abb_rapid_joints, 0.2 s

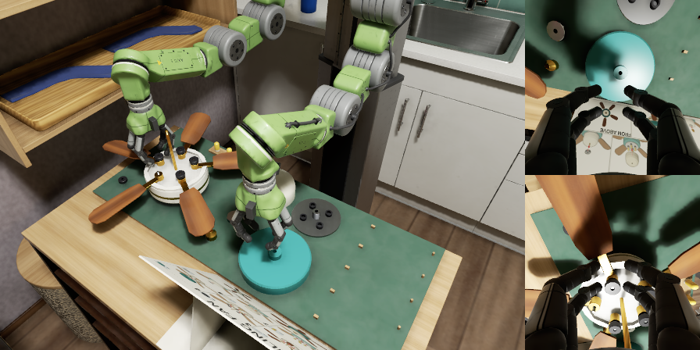R joints -14 17 55 36 127 138 -46, 590 -74 109, 0 0 -100, -99 -12 0, 33, tips 18 -25 146, 18 25 146, -18 24 146, -18 -24 146. L joints 18 6 62 49 110 159 32, 535 348 139, 0 0 -100, -50 87 0, 31, tips 19 23 146, 18 -24 147, -18 -23 146, -18 24 147. Torso joints 735. Base. Camera 812 760 786, -41 -59 -69, -81 59 -3
T_ROB_R: MoveAbsJ [-13.7,17.2,54.9,35.8,127.3,138.1,-45.8], vmax, fine, tool0;
T_ROB_R: g_MoveTo 33.3;
T_ROB_R: Set_thumb [18.4,-24.6,146.4];
T_ROB_R: Set_index [18.4,24.7,146.5];
T_ROB_R: Set_middle [-18.4,23.6,146.5];
T_ROB_R: Set_ring [-18.4,-24.3,146.4];
T_ROB_L: MoveAbsJ [18.3,6.0,62.4,48.6,110.2,159.1,31.9], vmax, fine, tool0;
T_ROB_L: g_MoveTo 30.9;
T_ROB_L: Set_thumb [18.8,23.4,146.2];
T_ROB_L: Set_index [18.4,-23.5,147.0];
T_ROB_L: Set_middle [-18.4,-23.1,146.0];
T_ROB_L: Set_ring [-18.4,23.8,147.0];
Set_torso [734.7];
Set_base [0.0,0.0,0.0];

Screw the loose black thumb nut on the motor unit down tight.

T_ROB_R: MoveAbsJ [-13.9,19.2,56.6,29.6,130.3,133.5,-71.9], vmax, fine, tool0;
T_ROB_R: g_MoveTo 31.6;
T_ROB_R: Set_thumb [18.4,-23.6,146.4];
T_ROB_R: Set_index [18.4,23.5,146.5];
T_ROB_R: Set_middle [-18.4,24.0,146.6];
T_ROB_R: Set_ring [-18.4,-24.8,146.3];
T_ROB_L: g_MoveTo 31.2;
T_ROB_L: Set_index [18.4,-23.4,147.0];
T_ROB_L: Set_middle [-18.4,-23.4,146.1];
T_ROB_L: Set_ring [-18.4,23.6,146.2];
